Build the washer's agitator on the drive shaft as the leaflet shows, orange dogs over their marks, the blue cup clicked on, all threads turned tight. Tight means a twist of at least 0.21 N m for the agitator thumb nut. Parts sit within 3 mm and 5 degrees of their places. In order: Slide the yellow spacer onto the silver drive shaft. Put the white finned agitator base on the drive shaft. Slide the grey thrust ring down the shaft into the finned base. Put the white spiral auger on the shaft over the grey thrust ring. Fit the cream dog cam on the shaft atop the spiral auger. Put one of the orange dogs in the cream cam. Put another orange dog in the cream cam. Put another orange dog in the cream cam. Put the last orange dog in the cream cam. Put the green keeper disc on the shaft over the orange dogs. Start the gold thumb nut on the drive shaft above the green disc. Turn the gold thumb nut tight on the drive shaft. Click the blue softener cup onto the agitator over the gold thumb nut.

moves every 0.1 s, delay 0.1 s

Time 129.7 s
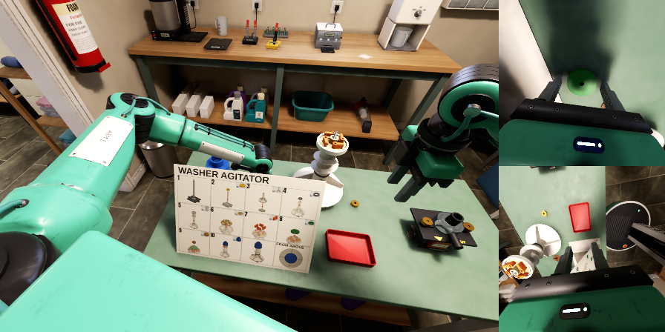C547 R579592319500600500487500401037e646552257 L508673370500600500550500586076e428572355

hold
hold
hold
L501492499e502495501
L501480500500501500500e501487502
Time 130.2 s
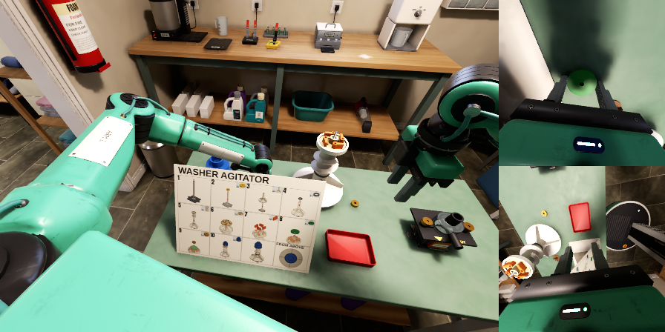C547 R579592319500600500487500401037e646552257 L508673370500600500549500587057e428571355

L506465502501504500500
L514454504500507500500
L521447507500510500500
L526446509500513500500
L529446510500514500500
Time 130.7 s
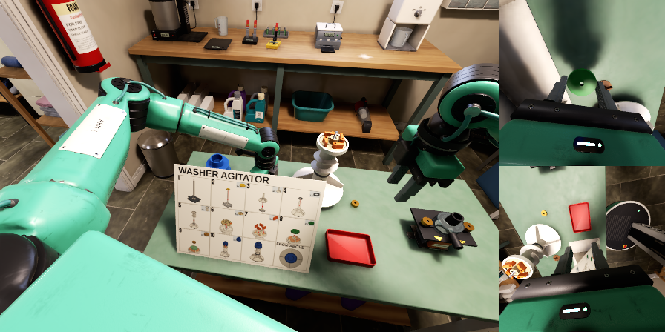C547 R579591319500600500487500401037e646552257 L514652373500600500559500580057e431560357

L530446510500514500500e524473502
L530446510500514500500e526472501
L530446510500514500500e527476500
L527453509500513500500
L522462507501511500500
